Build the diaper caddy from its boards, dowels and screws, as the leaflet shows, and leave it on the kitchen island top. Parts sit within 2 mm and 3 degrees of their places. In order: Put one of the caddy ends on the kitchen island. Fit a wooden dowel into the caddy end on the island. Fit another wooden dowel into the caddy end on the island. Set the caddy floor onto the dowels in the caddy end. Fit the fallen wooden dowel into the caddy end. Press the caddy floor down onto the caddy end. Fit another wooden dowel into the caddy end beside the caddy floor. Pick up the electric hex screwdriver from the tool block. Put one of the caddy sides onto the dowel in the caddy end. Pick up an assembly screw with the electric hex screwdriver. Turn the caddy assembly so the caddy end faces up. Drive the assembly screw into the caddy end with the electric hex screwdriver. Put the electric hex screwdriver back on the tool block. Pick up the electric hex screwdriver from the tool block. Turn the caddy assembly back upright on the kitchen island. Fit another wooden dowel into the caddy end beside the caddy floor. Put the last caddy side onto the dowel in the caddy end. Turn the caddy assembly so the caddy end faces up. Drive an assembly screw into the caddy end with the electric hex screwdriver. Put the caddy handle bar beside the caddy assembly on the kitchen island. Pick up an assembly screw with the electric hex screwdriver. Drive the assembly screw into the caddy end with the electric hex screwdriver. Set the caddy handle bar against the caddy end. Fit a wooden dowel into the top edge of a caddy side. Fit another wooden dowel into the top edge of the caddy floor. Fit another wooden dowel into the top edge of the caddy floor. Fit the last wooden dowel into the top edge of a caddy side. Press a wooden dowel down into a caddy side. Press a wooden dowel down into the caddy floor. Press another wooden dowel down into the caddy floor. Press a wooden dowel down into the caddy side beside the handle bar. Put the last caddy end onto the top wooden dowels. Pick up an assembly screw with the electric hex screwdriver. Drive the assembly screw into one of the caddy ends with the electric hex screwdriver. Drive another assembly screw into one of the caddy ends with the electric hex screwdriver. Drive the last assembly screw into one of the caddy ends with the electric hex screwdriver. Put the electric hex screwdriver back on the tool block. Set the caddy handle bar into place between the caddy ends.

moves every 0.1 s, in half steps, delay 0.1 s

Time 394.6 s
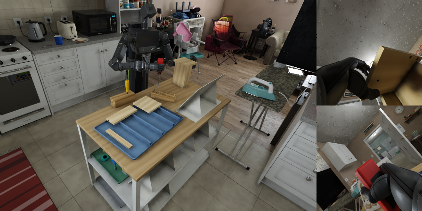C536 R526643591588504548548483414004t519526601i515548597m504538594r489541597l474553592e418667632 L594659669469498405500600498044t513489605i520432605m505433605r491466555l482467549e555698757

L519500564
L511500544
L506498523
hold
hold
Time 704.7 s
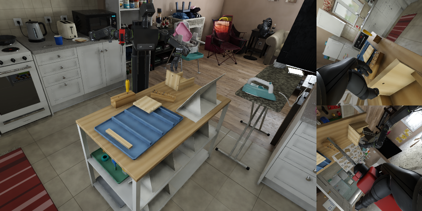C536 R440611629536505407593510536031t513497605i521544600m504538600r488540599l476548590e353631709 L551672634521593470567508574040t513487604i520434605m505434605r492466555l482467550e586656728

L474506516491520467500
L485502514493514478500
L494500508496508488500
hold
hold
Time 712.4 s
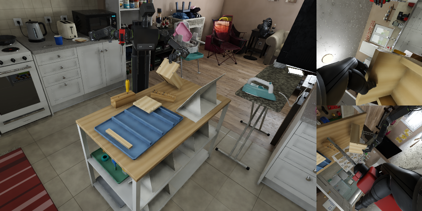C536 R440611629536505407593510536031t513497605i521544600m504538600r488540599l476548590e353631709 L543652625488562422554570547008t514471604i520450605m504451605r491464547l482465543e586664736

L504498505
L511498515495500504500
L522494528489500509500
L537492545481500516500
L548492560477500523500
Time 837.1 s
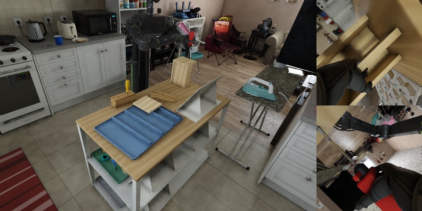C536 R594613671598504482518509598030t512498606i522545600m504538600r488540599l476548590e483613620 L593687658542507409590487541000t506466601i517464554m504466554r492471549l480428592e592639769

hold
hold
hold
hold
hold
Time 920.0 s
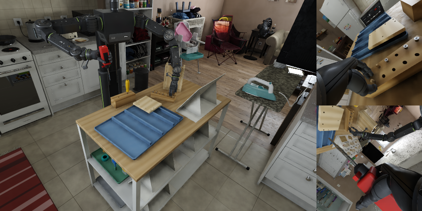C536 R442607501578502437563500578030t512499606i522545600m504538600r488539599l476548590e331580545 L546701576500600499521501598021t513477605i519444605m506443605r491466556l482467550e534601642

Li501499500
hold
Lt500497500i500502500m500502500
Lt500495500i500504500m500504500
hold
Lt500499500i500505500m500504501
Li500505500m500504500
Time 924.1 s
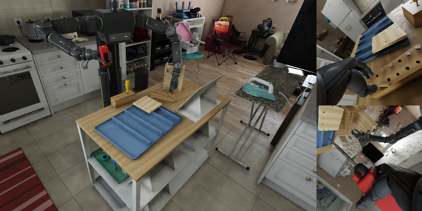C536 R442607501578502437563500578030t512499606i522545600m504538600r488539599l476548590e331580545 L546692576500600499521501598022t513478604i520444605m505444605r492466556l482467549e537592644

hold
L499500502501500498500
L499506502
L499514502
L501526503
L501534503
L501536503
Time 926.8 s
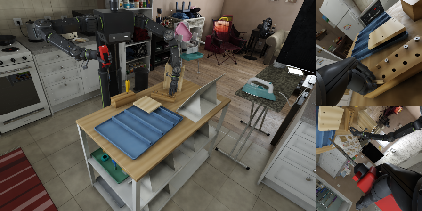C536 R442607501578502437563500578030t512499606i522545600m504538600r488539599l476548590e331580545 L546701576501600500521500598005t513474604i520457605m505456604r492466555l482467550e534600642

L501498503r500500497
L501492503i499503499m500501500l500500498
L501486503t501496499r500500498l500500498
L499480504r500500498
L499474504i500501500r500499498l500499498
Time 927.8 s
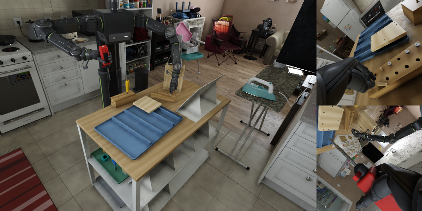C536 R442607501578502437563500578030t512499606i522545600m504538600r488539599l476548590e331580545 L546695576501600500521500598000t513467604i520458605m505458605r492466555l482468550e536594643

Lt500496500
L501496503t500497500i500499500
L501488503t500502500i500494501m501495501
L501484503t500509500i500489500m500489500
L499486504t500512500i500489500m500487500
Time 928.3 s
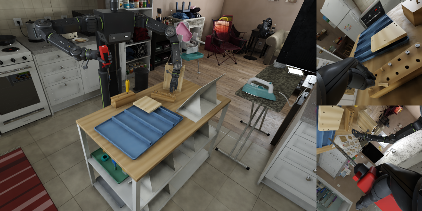C536 R442607501578502437563500578030t512499606i522545600m504538600r488539599l476548590e331580545 L546693576501600500521500598001t512468605i520455606m505453606r492466555l482468550e536593643

L498492503i500488499
hold
hold
hold
hold
hold
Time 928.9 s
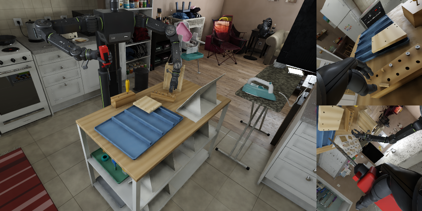C536 R442607501578502437563500578030t512499606i522545600m504538600r488539599l476548590e331580545 L546693576501600500521500598022t512478605i520443605m505444605r492466555l482468550e537592643

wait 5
L501506503
L499516504
L499528504
L498534506
L499534504499500502500
L499530504
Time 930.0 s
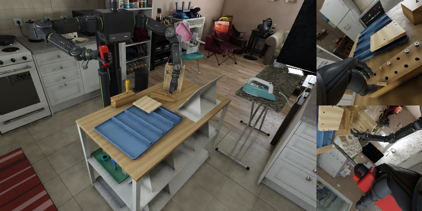C536 R442607501578502437563500578030t512499606i522545600m504538600r488539599l476548590e331580545 L546697577500600500521500598022t512478605i520443605m505444605r492466555l482468550e535597642

L498520503
L498514503
hold
hold
hold
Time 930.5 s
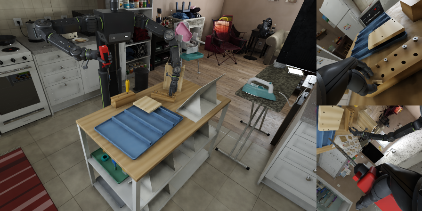C536 R442607501578502437563500578030t512499606i522545600m504538600r488539599l476548590e331580545 L546701577500600500521500598022t512478605i520443605m505444605r492466555l482468550e534600642

L501502503m500499500
hold
hold
Lt500498499
Lt500493499i500504500m500504500
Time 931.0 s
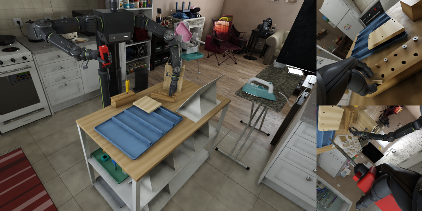C536 R442607501578502437563500578030t512499606i522545600m504538600r488539599l476548590e331580545 L546701577500600500521500598022t512478605i520444605m505444605r492466555l482468550e534601642

hold
Lt500496500i500505500m500505500
L499502504t500501500i500506500m500505500
Li500505500m500505500
Li500506500m500505500
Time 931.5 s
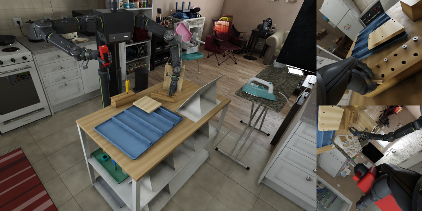C536 R442607501578502437563500578030t512499606i522545600m504538600r488539599l476548590e331580545 L546701577500600500521500598013t512474605i520449606m505449605r492466555l482468550e534600642

Li500506500m500505500
Li500507500m500505500
Li499507499m500505500
Lt501495499i499504498m500501499
Lt501491499i499504498m500502499r500500498l501499498
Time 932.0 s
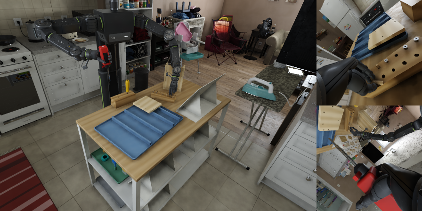C536 R442607501578502437563500578030t512499606i522545600m504538600r488539599l476548590e331580545 L546701576500600500521501598007t512476604i520455606m505457605r492466555l482468550e534601642

Li499503499m500501499
Lr500500497
Lt500494498l500500498
L499500502r500500498l500500498
L499498502r500500498
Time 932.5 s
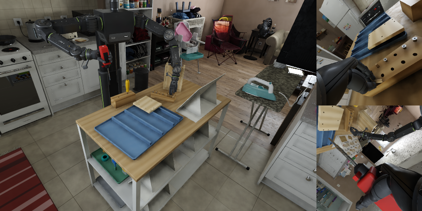C536 R442607501578502437563500578030t512499606i522545600m504538600r488539599l476548590e332581545 L546701577500600500521500598002t513472605i520457605m505458604r492466552l482467547e534600642

L499492502r500499498l500499498
L501486503t501495499i499503499m500501500
L499480504i499504499
L499474504i500502499
L499472502t501498500m500501500
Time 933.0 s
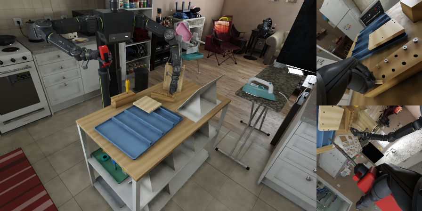C536 R442607501578502437563500578030t512499606i522545600m504538600r488539599l476548590e331580545 L546699577500600500521500598000t513468603i519459605m505458604r492466550l482466545e535598643

L501472503i500502499m500502499
L501478503
Lt500497499
hold
Lm500501500
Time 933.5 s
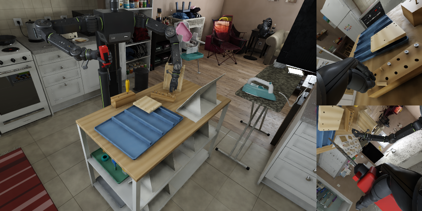C536 R442607501578502437563500578030t512499606i522545600m504538600r488539599l476548590e331580545 L546695577500600500521500598000t513467603i520459605m505459604r492466550l482466545e536594643

Lt500499500i500501500
Ll500500501
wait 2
Lt501498500r500500501
hold
Lt501500500i500497501m500502499
Lt500511502i501483503m499507491
Lt499526503i498467503m499510477r500500502l500501501
Lt499534501i496460499m500505465l500500501
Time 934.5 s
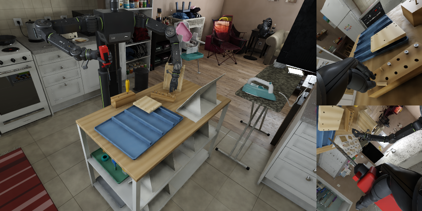C536 R442607501578502437563500578030t512499606i522545600m504538600r488539599l476548590e331580545 L546695577500600500521500598009t513477606i521445608m504466595r492466551l482466546e536594643

Lt500533497i494468496m501499470r499500503l500500502
Lt501522496i496481496l500500501
Li496489497r500500502l500500501
Lm500498497l500500501
hold
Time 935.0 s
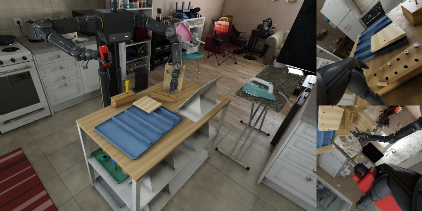C536 R442607501578502437563500578030t512499606i522545600m504538600r488539599l476548590e331580545 L546695577500600500521500598060t513510603i513412604m505465564r492466555l482466548e536594643

L499496502m500498498r500501501
L500488493496498499500m500499499l501501502
L499470477488494496500
L500444458480488494500l500501501e508478510
L499418446477482491500e511466515
L495398443478478490500e514452519
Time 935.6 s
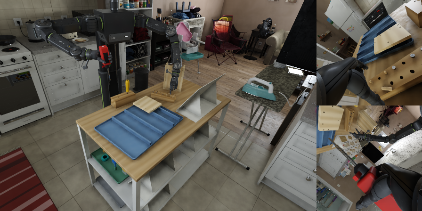C536 R442607501578502437563500578030t512499606i522545600m504538600r488539599l476548590e331580545 L546689572502600493517507598060t513511603i513412604m505463563r492467556l482467550e538590645

L483386451484478491500e513446526
L466380469495484494500e512438528
L445380488507492500500e511446537
L425386509515506506500e508446537
L410398525522518510500e506450533
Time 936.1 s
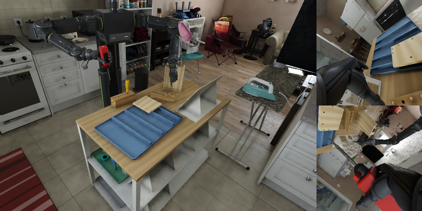C536 R442607501578501437563500578030t512499606i522545600m504538600r488539599l476548590e331581545 L541664563509599487505512599061t513511603i513412604m505463563r492467556l482467550e541579653

L404412533521526512500e503454527
L414430533518526513500e502468521
L437450527512520511500e501480513
L466474518507512507500
hold
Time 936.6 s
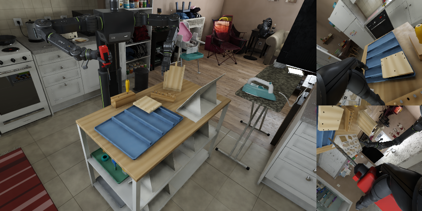C536 R442607501578501437563500578030t512499606i522545600m504538600r488539599l476548590e332580545 L523648569501600499520501598061t513511603i513412604m505463563r492467556l482467550e541572658

hold
hold
hold
L498498503t500498501i500502501
L498498503498500499500t500493501i500507500
Lt500490499i500512494
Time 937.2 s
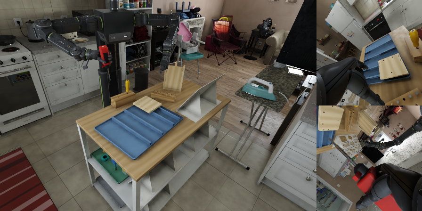C536 R442607501578502437563500578030t512499606i522545600m504538600r488539599l476548590e332580545 L523648569499600500521500598059t513510603i513413605m505463563r492467556l482467550e541572658

Lt500488494i500513490
Li500511487
Li500509491
Li501510496
Lt498505492i501510499
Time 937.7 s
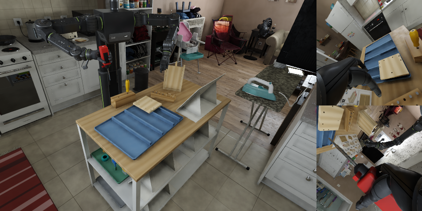C536 R442607501578502437563500578030t512499606i522545600m504538600r488539599l476548590e332580545 L523648569500600500521500598031t514492607i513433592m505463563r492467556l482467550e541572658

Lt498500487i501511500 B500497500
Lt499492491i500505500 B501489501
Lt501489493i501505500 B502478502
Lt501490497 B504466502
Lt501491499i500502500 B505457503
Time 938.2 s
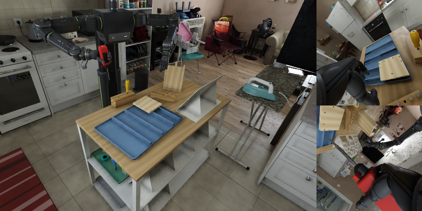C536 R439606498578502437563500578030t512499606i522545600m504538600r488539599l476548590e326580539 L520648567499600499520501598021t513487591i514444592m505463563r492467556l482467550e536572653

Lt501492500 B505449503
Lt500500499i500503498m500500499r500499499l501500499 B505444504
Lt500501500i500501500m500500499r500499500l501500500 B506441504
Lt500498500m500501500 B506441504
Li500499501m500500501 B506443504
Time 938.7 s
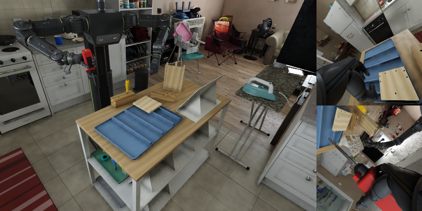C536 R421607476579502438562500579030t512499606i522545600m504538600r488539599l476548590e308580516 L500648546500600500519500598014t514481590i515447591m505463562r492466555l482467550e516572633

L501498503t501495500 B505447504
Lt500499499i500501499 B505454503
Lt500498499i500503499m500500498r500500498l500500498 B504462502
Lt500499500i500499500m500500499r500501500l499500500 B503473502
Li500499500m500499500l500500501 B501484501
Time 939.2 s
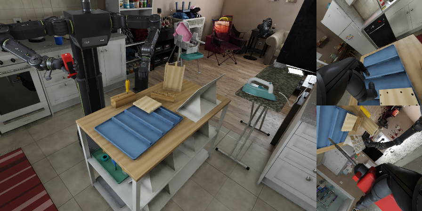C536 R405607458579502439561500579030t512499606i522545600m504538600r488539599l476548590e294580498 L484648528500600500518500598009t514476590i515447591m505464562r492466555l482467549e500572618

Lm500500501r500500501l500500501
hold
hold
hold
hold
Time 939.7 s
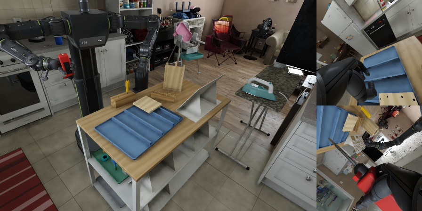C536 R405606458579502439561500579030t512499606i522545600m504538600r488539599l476548590e293580498 L484648528500600499518501598009t514476591i515446591m505464562r492466555l482467550e499572617

hold
hold
hold
hold
hold
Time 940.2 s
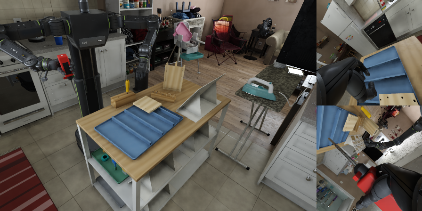C536 R404607457579502439561500579030t512499606i522545600m504538600r488539599l476548590e293580498 L483648527500600500518500598009t514476591i515446591m505464562r492466555l482467550e499572617

hold
hold
L513510514497486501500
L525520527495468504500
L544536545491448506500
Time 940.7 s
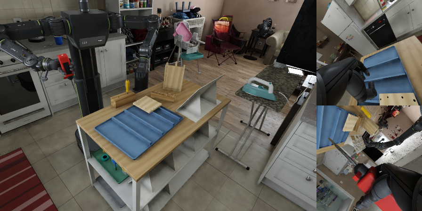C536 R404607457579502439561500579030t512499606i522545600m504538600r488539599l476548590e293580498 L484648528500600499514501599009t514476591i515446591m505464562r492466555l482467550e500573619

L556546556488434506500
L564554562487424505500
L568554564487420505500
L568554564487418505500
L568556564487418505500
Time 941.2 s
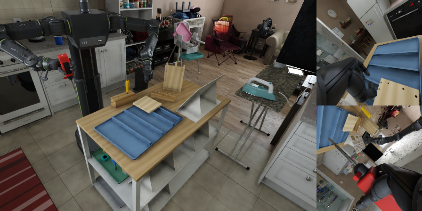C536 R405607457579502439561500579030t512499606i522545600m504538600r488539599l476548590e293580498 L497659539497600490464508593009t514476591i515446591m505464562r492466555l482467550e499587634

L566556563487418505500
L566556563487420505500e486544527
L566556563487420505500e489536516
L566556563487420505500
L566558563487418505500
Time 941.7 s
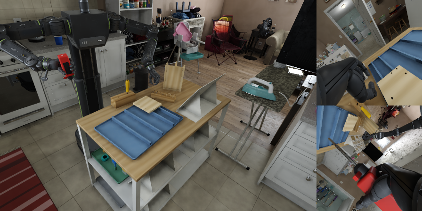C536 R405607457579502439561500579030t512499606i522545600m504538600r488539599l476548590e293580497 L511671552501598480418512556009t514476591i515446591m505464562r492466555l482467550e496597641

L566558563487418505500
L564558562487418505500
L564556562487418505500
L564556562488418506500e493534475
L563556563488418506500e494530469
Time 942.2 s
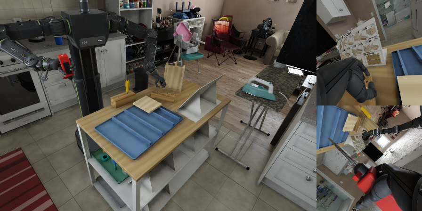C536 R405607457579502439561500579030t512499606i522545600m504538600r488539599l476548590e293580497 L526683564510596474401510498009t514476591i515446591m505464562r492466555l482467550e494605640

L564556562488420506500
L561556559488420506500
L554550552490430508500
L544542545491440506500
L532530532495456504500
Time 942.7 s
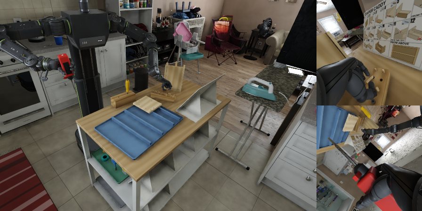C536 R405607457579502439561500579030t512499606i522545600m504538600r488539599l476548590e293580498 L540695576520594474417503445009t514476591i515446591m505464562r492466555l482467550e492612633

L521520522496470502500
L511510512497482501500
hold
L499500504500498500500
hold
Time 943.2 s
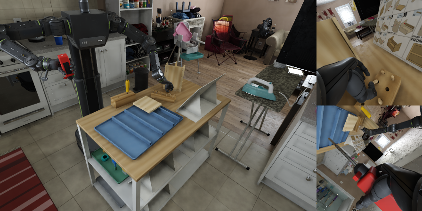C536 R405607457579502439561500579030t512499606i522545600m504538600r488539599l476548590e293580498 L544698580524594475428500431009t514476591i515446591m505464562r492466555l482467550e491614630

hold
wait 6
L502504501
L502510501
L503518499
L503522499
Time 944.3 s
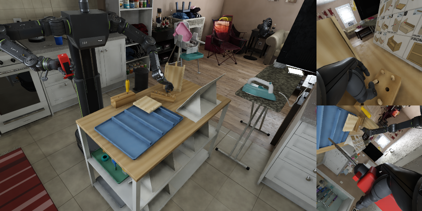C536 R405607457579502439561500579030t512499606i522545600m504538600r488539599l476548590e293580498 L544700580524594475428500431009t514476591i515446591m505464562r492466555l482467550e490615629

L503522499
L502518501
L500512500
L499508502
hold
